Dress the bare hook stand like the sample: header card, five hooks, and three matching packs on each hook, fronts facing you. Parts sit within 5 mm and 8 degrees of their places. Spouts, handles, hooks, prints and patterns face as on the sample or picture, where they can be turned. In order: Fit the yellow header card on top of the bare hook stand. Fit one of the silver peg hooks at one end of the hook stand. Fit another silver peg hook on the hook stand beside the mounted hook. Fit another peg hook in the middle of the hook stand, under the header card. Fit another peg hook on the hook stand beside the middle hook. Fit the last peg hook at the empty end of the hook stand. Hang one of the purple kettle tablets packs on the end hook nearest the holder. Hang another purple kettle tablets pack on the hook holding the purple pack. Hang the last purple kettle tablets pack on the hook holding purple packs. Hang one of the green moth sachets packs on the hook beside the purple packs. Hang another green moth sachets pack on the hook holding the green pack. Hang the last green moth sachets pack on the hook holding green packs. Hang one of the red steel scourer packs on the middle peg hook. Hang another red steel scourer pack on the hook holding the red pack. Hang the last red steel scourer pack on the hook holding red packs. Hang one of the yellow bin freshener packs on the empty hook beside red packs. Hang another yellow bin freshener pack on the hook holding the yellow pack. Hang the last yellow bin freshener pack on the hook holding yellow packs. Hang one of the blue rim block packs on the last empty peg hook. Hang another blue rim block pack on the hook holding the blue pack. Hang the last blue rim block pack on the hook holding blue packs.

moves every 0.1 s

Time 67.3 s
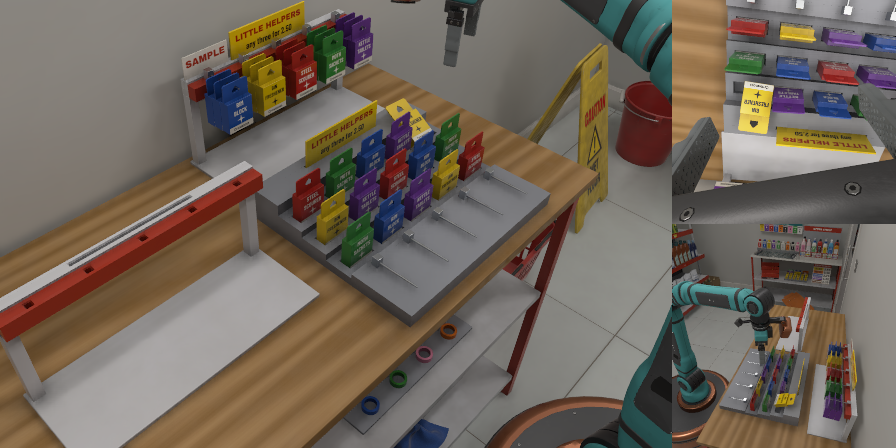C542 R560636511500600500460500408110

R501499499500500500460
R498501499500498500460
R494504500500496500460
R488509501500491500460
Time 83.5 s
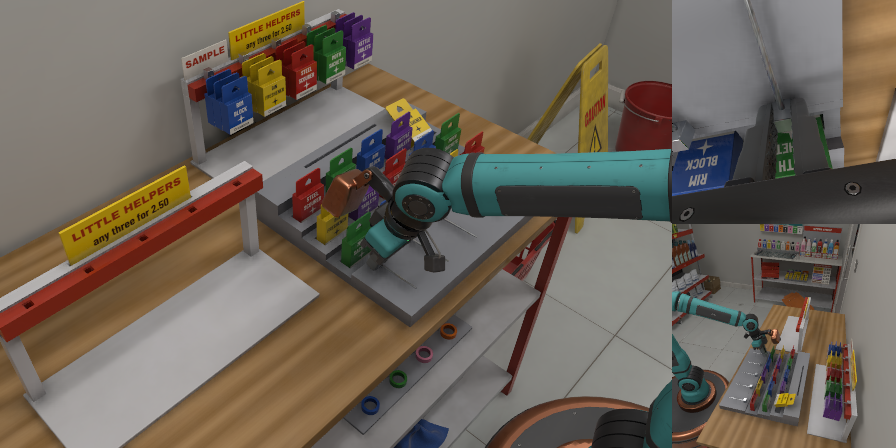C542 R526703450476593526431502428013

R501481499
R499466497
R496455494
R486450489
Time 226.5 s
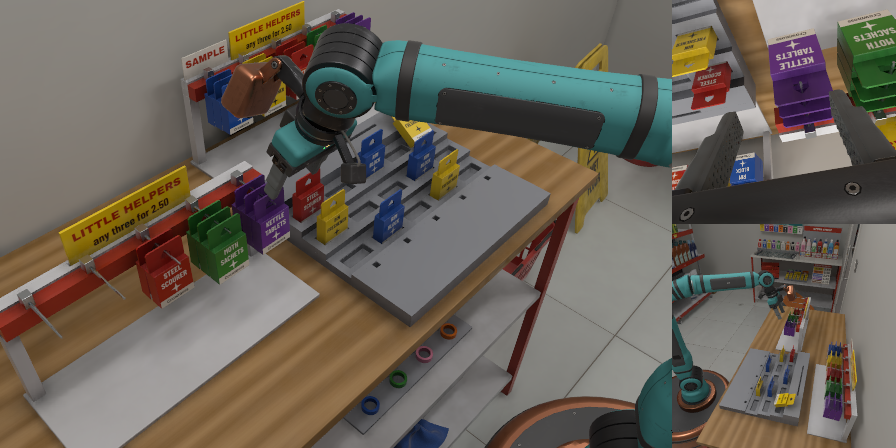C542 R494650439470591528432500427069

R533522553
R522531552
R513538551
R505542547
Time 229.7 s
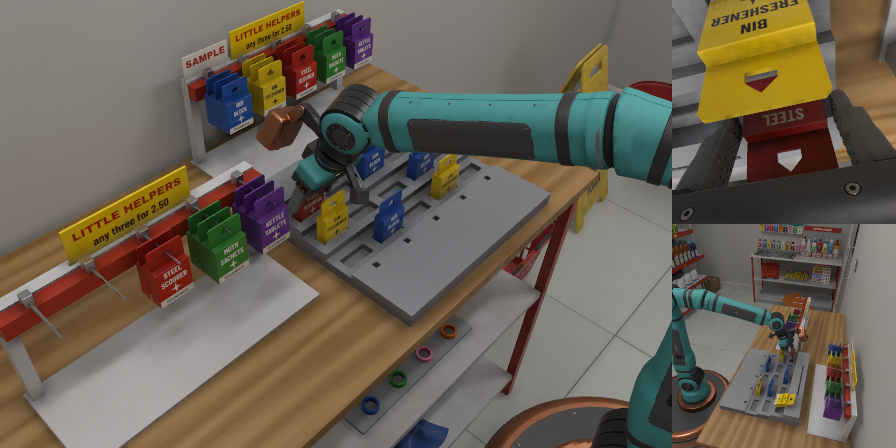C542 R496692478469591529431500428069

hold
R501499499500500500497
hold
R501499500500500500497
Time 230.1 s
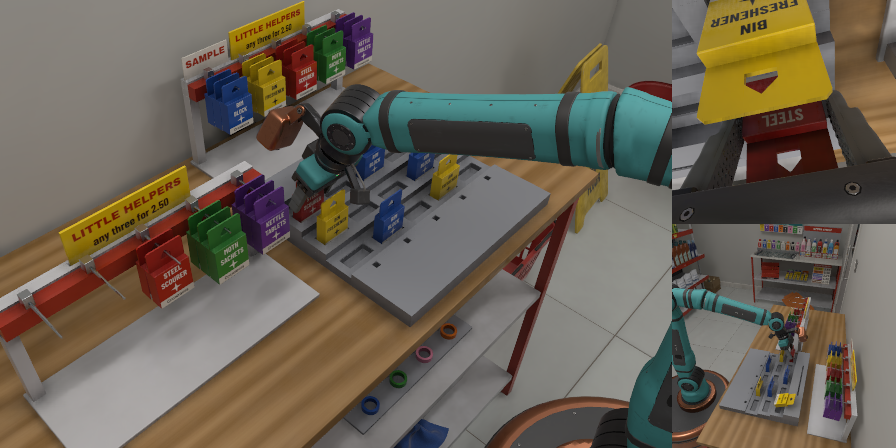C542 R496692478469591529431500427063

hold
R501499500500500500497
hold
R500499499500500500497
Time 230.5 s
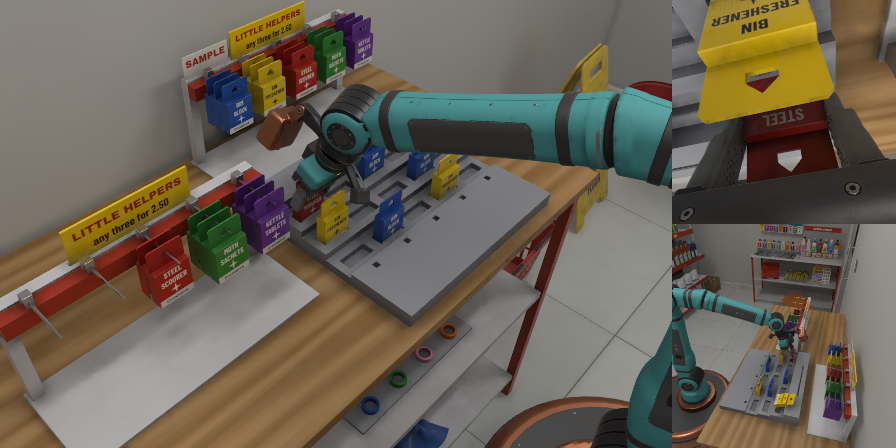C542 R496692478469591529431500427058

hold
hold
hold
R501491499
R501481499
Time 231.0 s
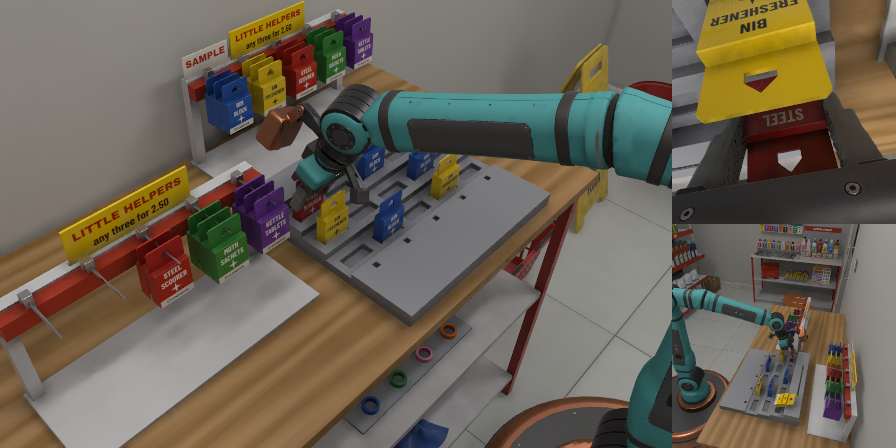C542 R496692478469591529432500427057

R501466499
R501454498
R502445494
R503441489
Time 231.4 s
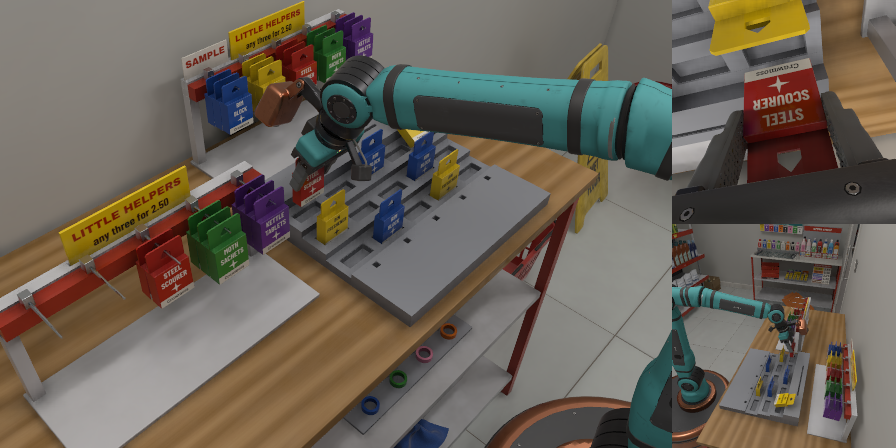C542 R496678477469591528432499427057

R505445482
R507453475
R508469466
R509484458
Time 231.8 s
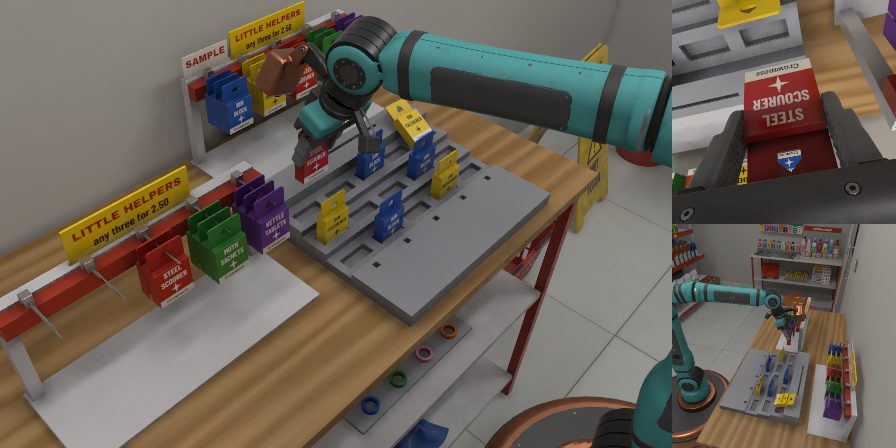C542 R498661469469591529432500427057

R509495449
R507502442
R503504437
R499506435
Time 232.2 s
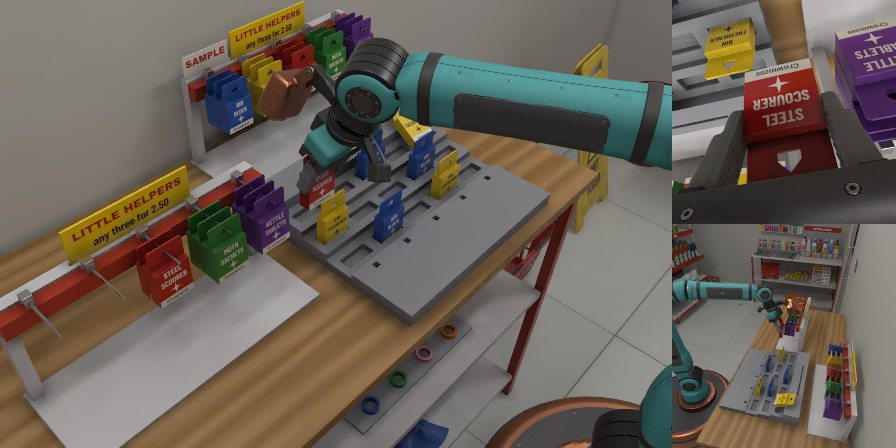C542 R501661450469591529431500427057

R492506436499500499500
R486507437
R478506440
R473507442
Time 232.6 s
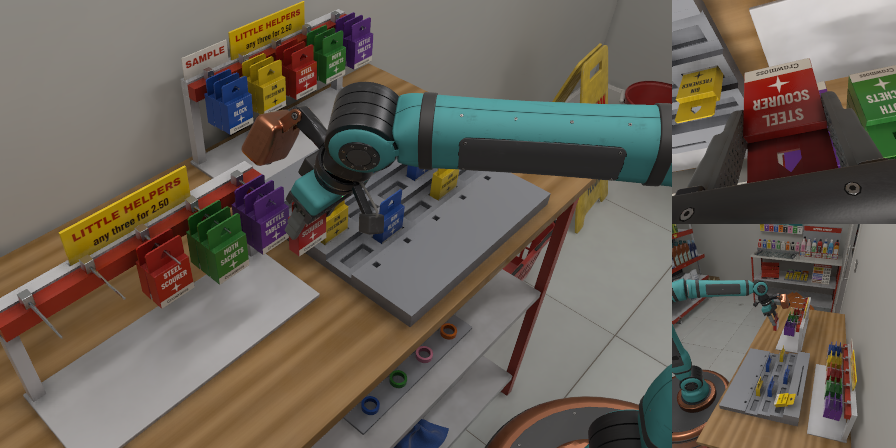C542 R497664428470591529431500427057

R466507445
R461508449
R456508453498499500500
R453507458
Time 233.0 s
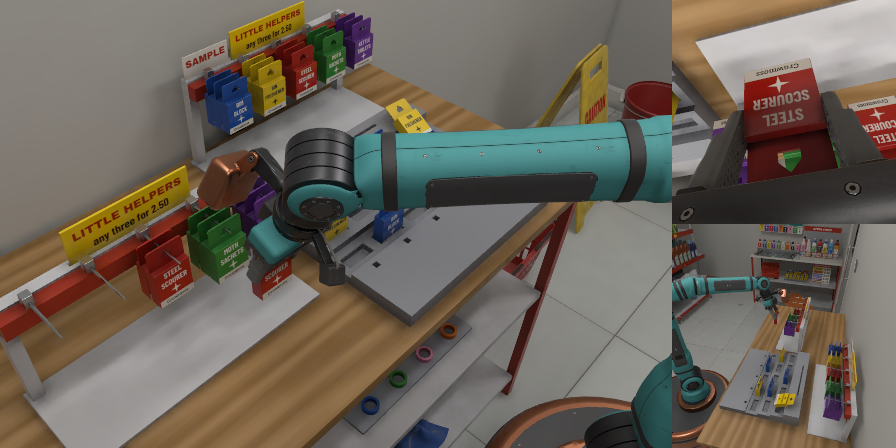C542 R484667409470591528431500427057

R451506467
R451505477
R457504491
R465502502
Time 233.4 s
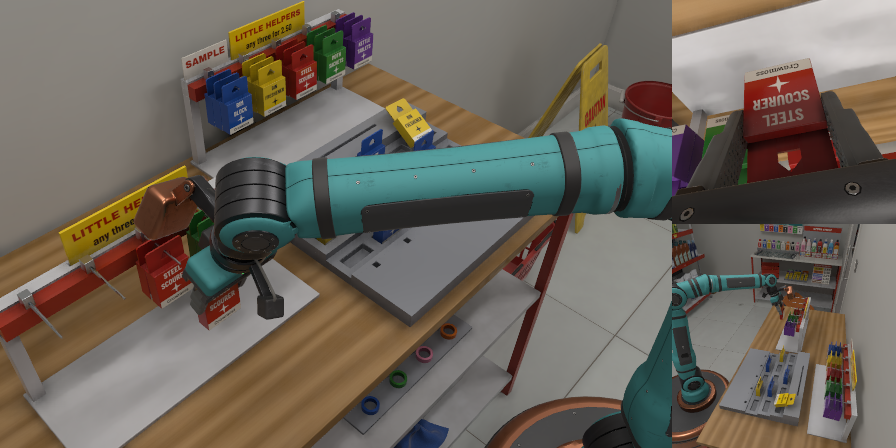C542 R467669399470591527432500427057

R476500509
R484499510
hold
R497499503500500500500
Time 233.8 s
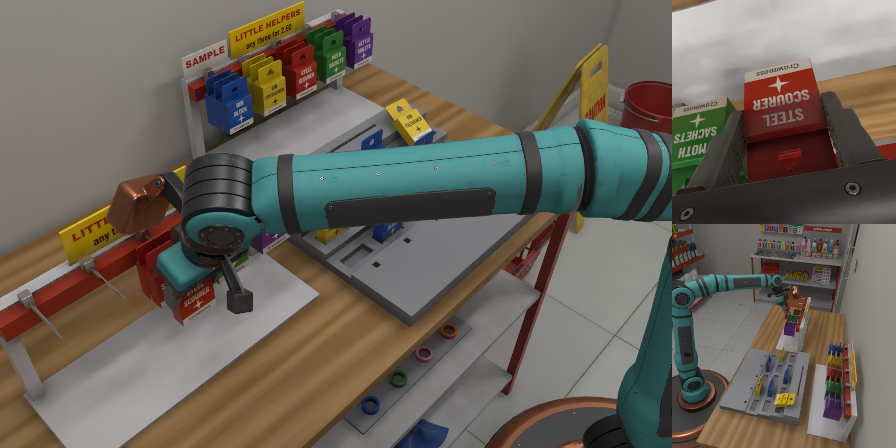C542 R459669402470592527432499427057

hold
hold
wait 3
R502498501
R503498502
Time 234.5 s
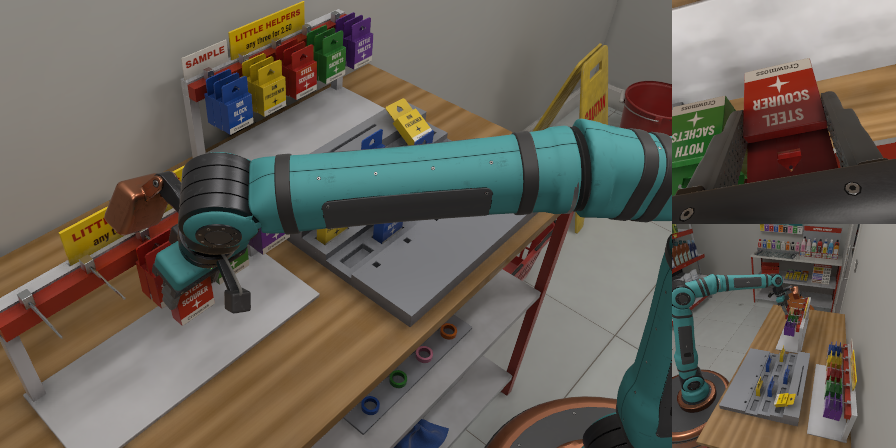C542 R459670402470592527432500427057

hold
hold
hold
R497499503
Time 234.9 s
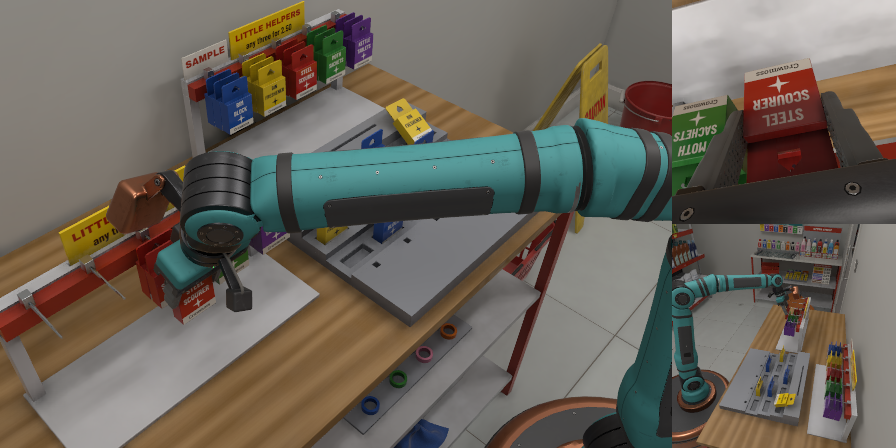C542 R459669402470592527432499427057

R493499507
R490500511
R489501512
R491502510
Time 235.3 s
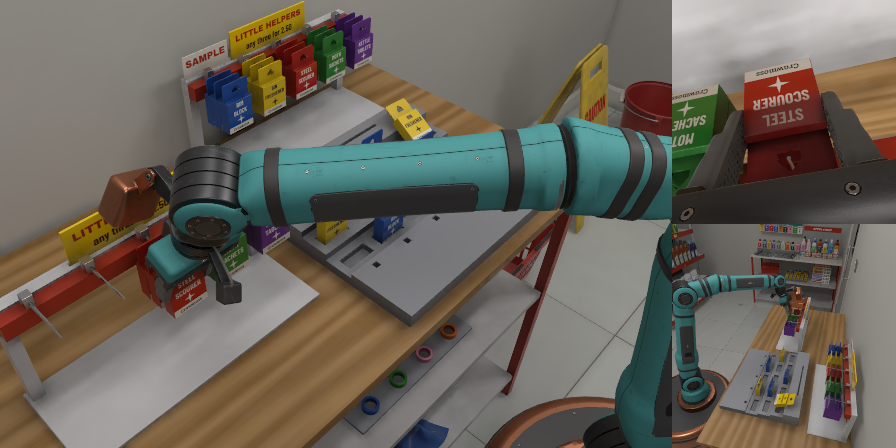C542 R456670406470592527432499427057

R494503507
R498501504501500500500
R500499502
hold
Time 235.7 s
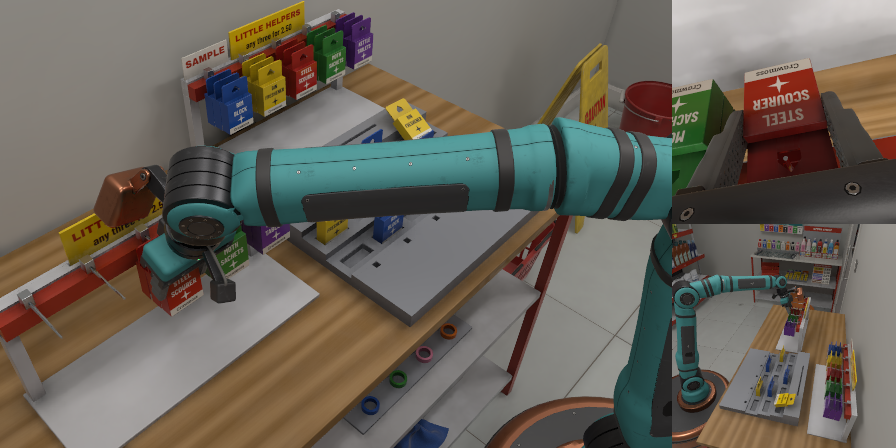C542 R454671407471591528432500427057

hold
R501499501500500500512
hold
hold
hold
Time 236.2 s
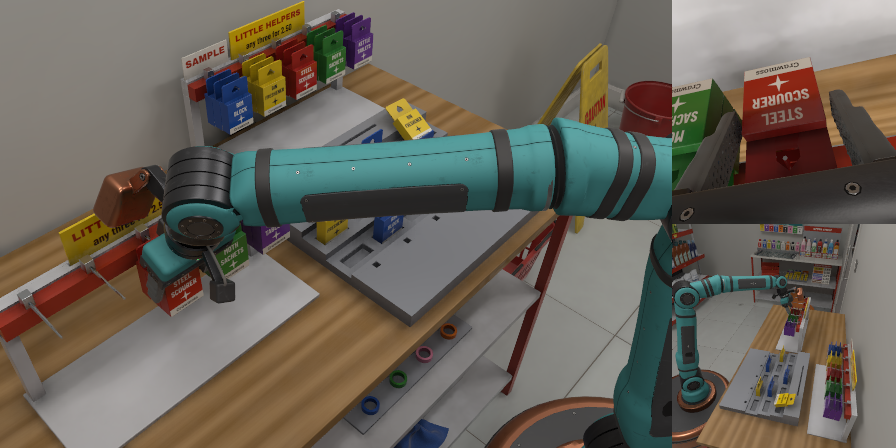C542 R454671407471591528432500427069

R503495499
R505488497
R509476493
R515464491
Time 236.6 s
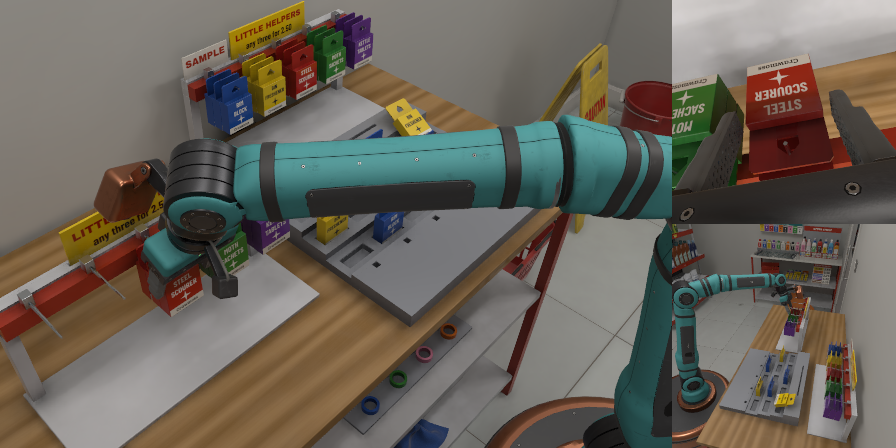C542 R456666406471591528432500427069

R523458492
R531460496
R540470505500500501500
R548484514
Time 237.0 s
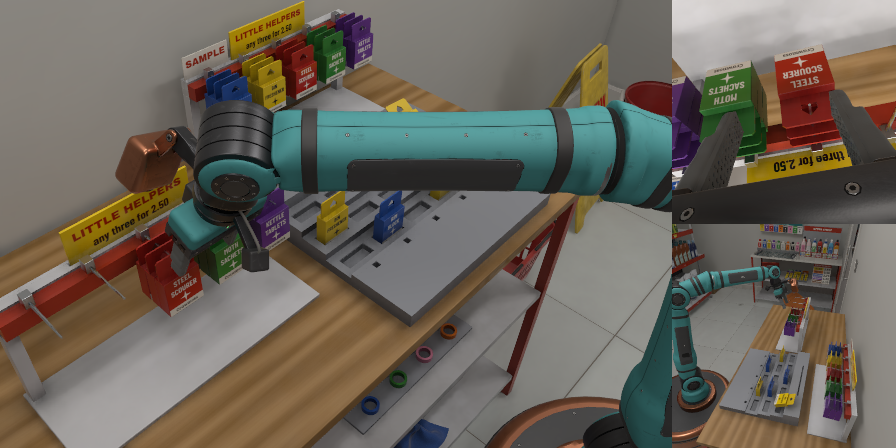C542 R467654405470591528432500427069

R555497522
R557506526501501501500
R557511529
R557514530
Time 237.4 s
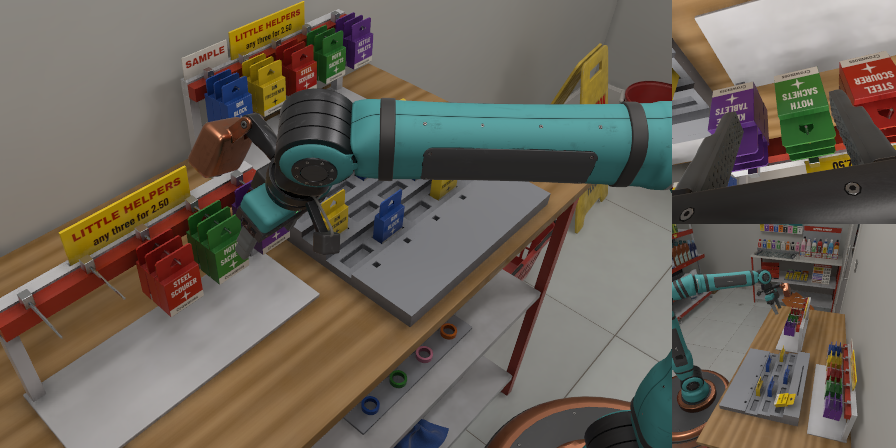C542 R486656415469591529431500427069

R557515531501500500500
R557515531
R556514532501500501500
R555515534
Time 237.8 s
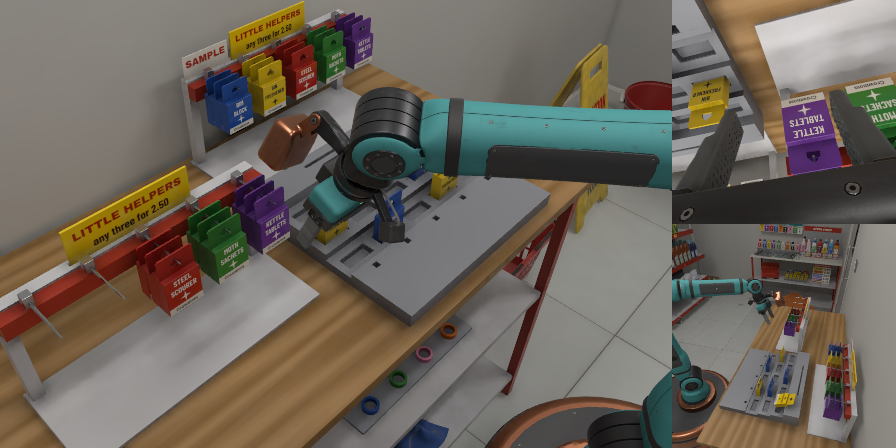C542 R506662426468590529432499427069

R554515535501500501500
R553515536
R552514537502500500500
R551515538
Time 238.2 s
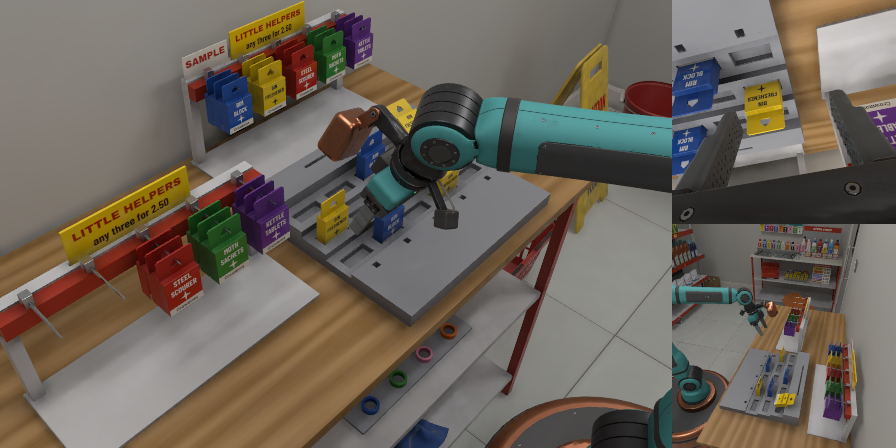C542 R524668440467590530432500427069

R550515540
R548515541501501501500
R546515543
R545515545502501501500
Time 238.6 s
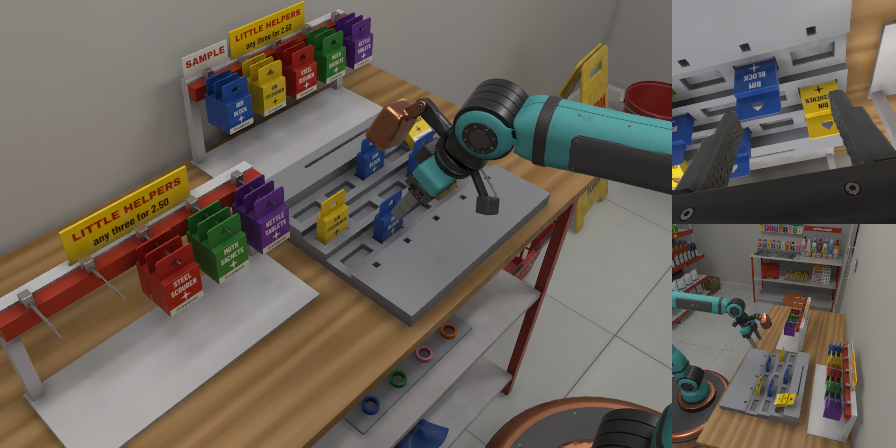C542 R541674455466589531431499427069

R543515547
R542515549
R539515551501500500500
R536515554
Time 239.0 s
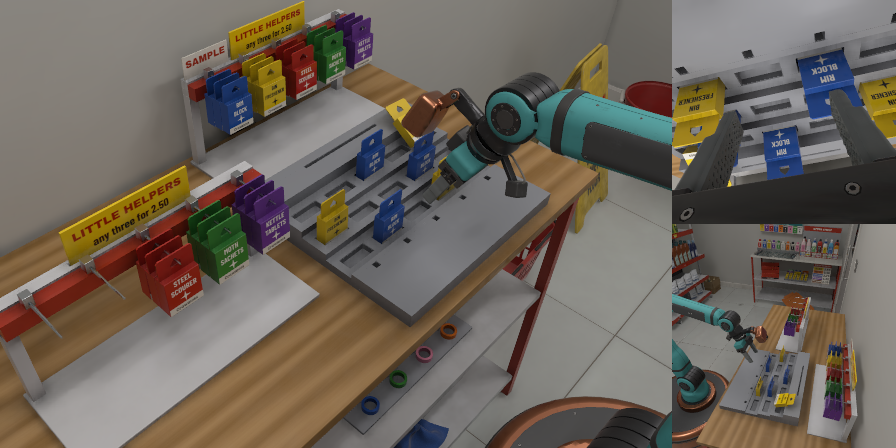C542 R555679472466589531431499427069

R532514554502500501500
R528513552
R524512547
R519510541
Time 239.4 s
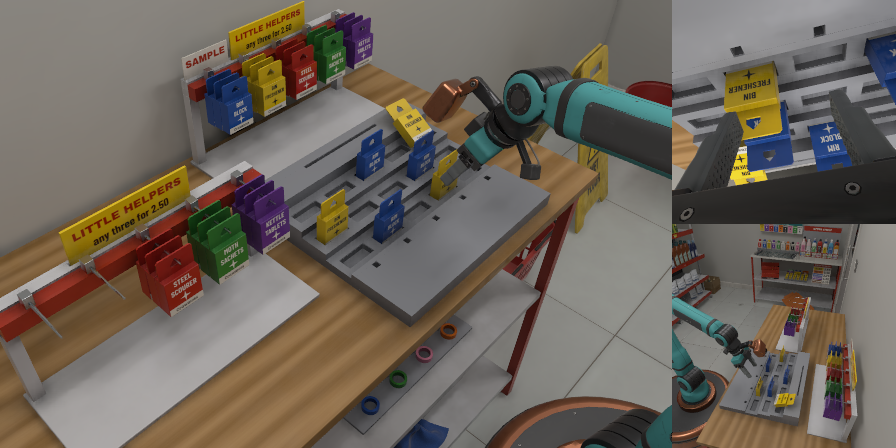C542 R564684490465588533431499427069

R513507532
R509504523
R505502514
R503500507
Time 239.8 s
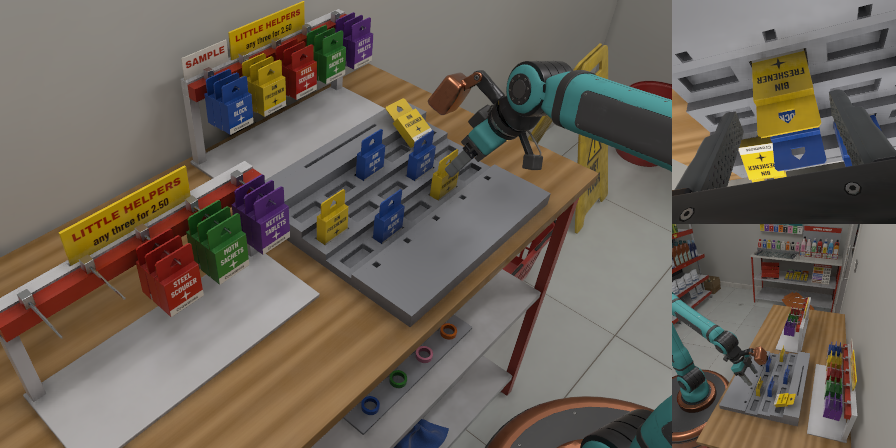C542 R567686498465588533431500427069

hold
R501499500
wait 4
R500499498
hold
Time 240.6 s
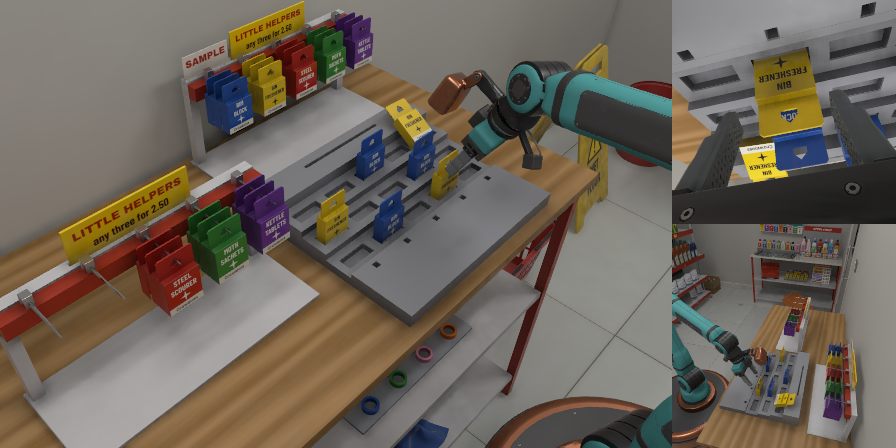C542 R567686498465588533431500427069

hold
R500499499
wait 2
R499504501
R496510504
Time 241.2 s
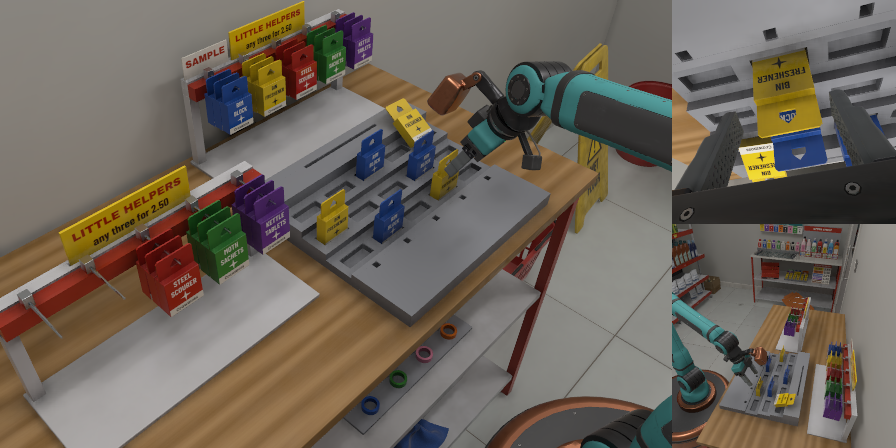C542 R566687498465588533431500427069

R493518507500500501500
R491523509
R491524509
R492521508
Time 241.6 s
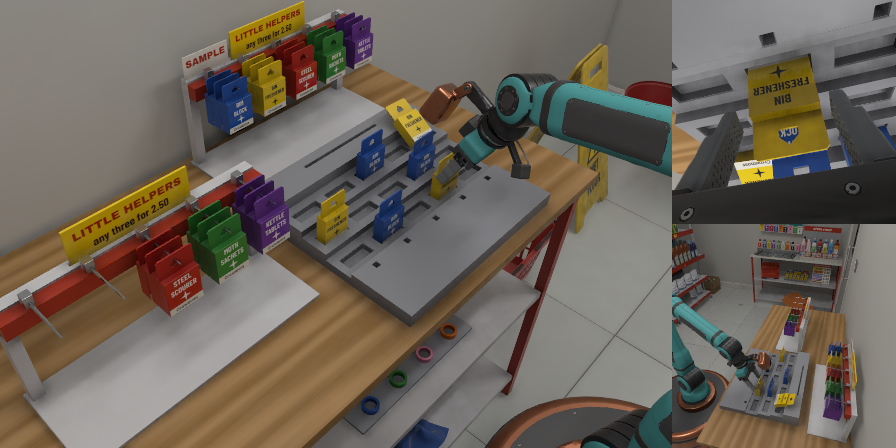C542 R563694501464587533431499427069

R494516506
R496511504
R498506501
hold
